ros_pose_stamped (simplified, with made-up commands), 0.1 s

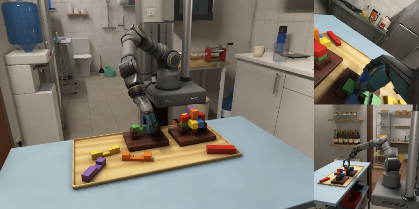R 545 -242 906, -3 25 -97, 100 -6 -4, 34, tips 13 14 105, 17 60 105, 3 61 106. Base. Camera 1279 -461 1274, -89 29 -35, 31 95 0
pose: {position: {x: 0.5454, y: -0.2420, z: 0.9057}, orientation: {x: -0.723, y: -0.679, z: -0.075, w: 0.101}}
gripper: {position: 0.0341}
thumb: {thumb_x: 0.0127, thumb_y: 0.0140, thumb_z: 0.1046}
index: {index_x: 0.0173, index_y: 0.0602, index_z: 0.1053}
middle: {middle_x: 0.0032, middle_y: 0.0612, middle_z: 0.1056}
base: {forward: 0.0000, left: 0.0000, turn_left: 0.000}

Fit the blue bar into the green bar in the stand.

pose: {position: {x: 0.5451, y: -0.2423, z: 0.9060}, orientation: {x: -0.723, y: -0.680, z: -0.072, w: 0.097}}
gripper: {position: 0.0378}
thumb: {thumb_x: 0.0127, thumb_y: 0.0120, thumb_z: 0.1046}
index: {index_x: 0.0173, index_y: 0.0632, index_z: 0.1053}
middle: {middle_x: 0.0032, middle_y: 0.0642, middle_z: 0.1056}
base: {forward: 0.0000, left: 0.0001, turn_left: 0.000}
